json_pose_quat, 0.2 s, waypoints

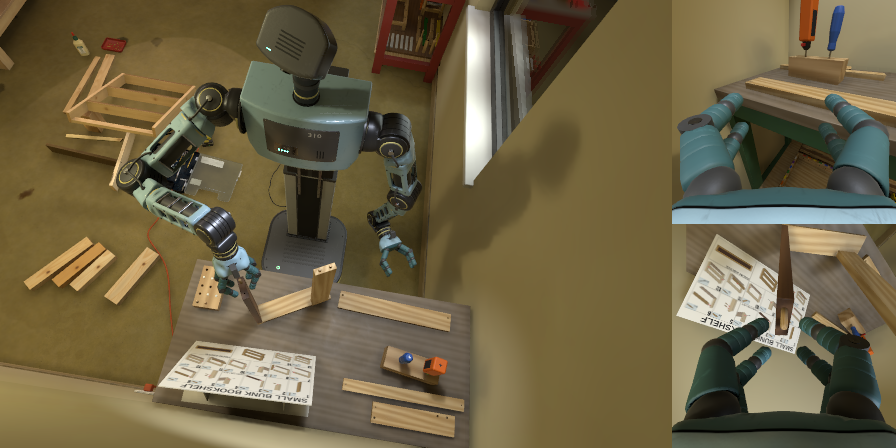R 489 -89 435, 31 21 -93, -58 82 -1, 30, tips 18 -23 131, 19 24 131, -19 23 131, -19 -23 131. L 235 404 47, 87 50 -2, 49 -87 -2, 84, tips 19 50 131, 19 -51 131, -19 -50 131, -19 50 131. Base. Camera 725 114 1441, -41 1 -91, -15 99 8
{"right": {"position": [0.489, -0.089, 0.435], "rotation": [0.182, -0.298, 0.936, 0.055], "gripper": 0.030, "thumb": [0.018, -0.023, 0.131], "index": [0.019, 0.024, 0.131], "middle": [-0.019, 0.023, 0.131], "ring": [-0.019, -0.023, 0.131]}, "left": {"position": [0.235, 0.404, 0.047], "rotation": [0.185, -0.691, -0.177, -0.676], "gripper": 0.084, "thumb": [0.019, 0.050, 0.131], "index": [0.019, -0.051, 0.131], "middle": [-0.019, -0.050, 0.131], "ring": [-0.019, 0.050, 0.131]}, "base": [0.000, 0.000, 0.000]}

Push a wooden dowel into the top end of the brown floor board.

{"right": {"position": [0.487, -0.092, 0.416], "rotation": [0.138, -0.255, 0.956, 0.038], "gripper": 0.031, "middle": [-0.019, 0.022, 0.130]}, "left": {"thumb": [0.019, 0.051, 0.131], "index": [0.019, -0.050, 0.131]}}
